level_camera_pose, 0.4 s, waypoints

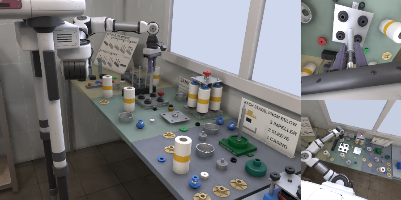R 22 388 1452, 1 100 -1, -58 0 -81, 18. Base. Camera 588, 1 36 93, 100 -4 0
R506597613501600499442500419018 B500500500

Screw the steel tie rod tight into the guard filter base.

R505604613501600499442500419012
